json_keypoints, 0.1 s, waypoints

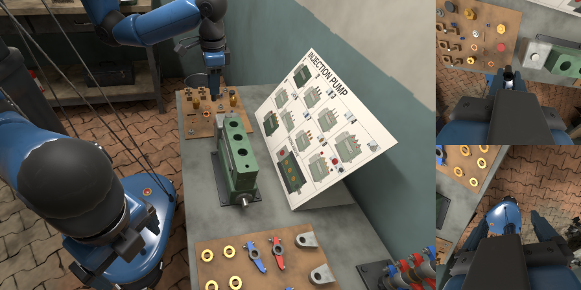R 332 -360 182, 0 0 -100, -50 -87 0, 94. L 436 120 193, 4 0 -100, 24 -97 1, 24. Base. Camera 476 -474 590, -2 67 -74, 100 7 3
{"right": {"points": [332.5, -360.0, 301.8, 361.0, -310.6, 181.8, 304.0, -409.3, 181.7]}, "left": {"points": [431.6, 120.4, 313.4, 441.3, 99.1, 193.7, 431.1, 141.4, 193.2]}, "base": [0.0, 0.0, 0.000]}

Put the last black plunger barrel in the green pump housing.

{"right": {"points": [332.7, -359.7, 302.6, 360.8, -310.6, 182.4, 303.8, -409.3, 182.8]}, "left": {"points": [470.1, 54.0, 336.5, 475.0, 35.1, 216.6, 466.1, 72.6, 216.5]}, "base": [-0.1, 0.1, 0.000]}
